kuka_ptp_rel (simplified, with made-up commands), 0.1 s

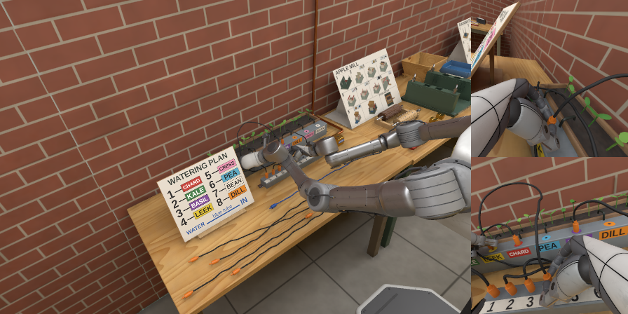R joints 54 17 -72 65 6 -31 128, 785 95 55, 20 72 -66, 96 -28 -2, 2, tips 18 38 122, 19 63 124, 7 49 68, -11 47 60. L joints 48 10 -20 43 -29 -56 137, 905 273 96, 76 -14 -64, -16 -99 2, 2, tips 17 -37 123, 19 -61 124, 7 -49 68, -11 -47 60. Torso joints 762. Base. Camera -110 857 1003, 70 -38 -60, -55 -83 -12

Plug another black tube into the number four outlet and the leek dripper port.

R: PTP_REL {A1 -0.20, A2 -0.33, A3 0.10, A4 -0.66, A5 -0.25, A6 0.40, A7 -0.04}
R: GRIP(0.0)
L: PTP_REL {A1 0.06, A2 -0.05, A3 -0.12, A4 -0.62, A5 -0.15, A6 0.42, A7 0.41}
L: GRIP(0.0)
